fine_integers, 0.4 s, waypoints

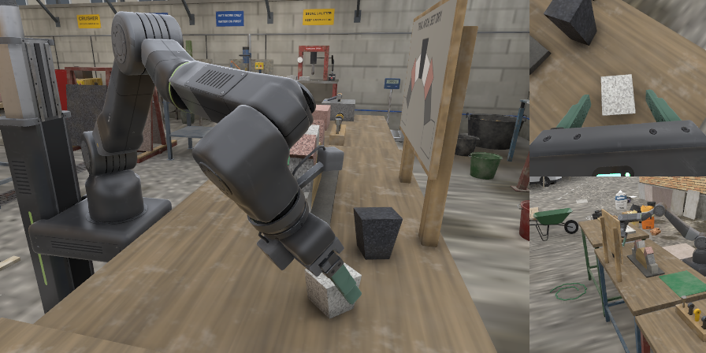R 657 -405 53, 44 38 -82, 65 -76 0, 88. Base. Camera 654 -828 333, -18 93 -32, 98 19 1
65743,-40525,5251,-26336,-9785,-8374,8783,0,0,0

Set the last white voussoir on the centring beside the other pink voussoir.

66588,-39721,2581,-26327,-9932,-8216,8783,15,22,-1
